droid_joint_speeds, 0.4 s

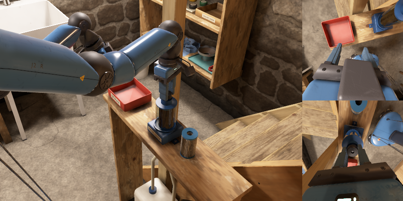R joints -30 47 44 0 -92 -90, 611 88 189, 0 0 -100, -86 -50 0, 32. L joints 16 -3 117 12 -93 -27, 484 285 189, 41 -10 -91, -24 -97 0, 66. Torso joints 845. Base. Camera 238 -594 781, 32 71 -63, 91 -42 0

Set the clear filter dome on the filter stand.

[0.00, 0.01, 0.00, 0.01, -0.01, -1.98, 0.99, 0.00, 0.00, 0.00, 0.00, 0.00, 0.00, 0.30, 0.000, 0.000, 0.000, 0.000]
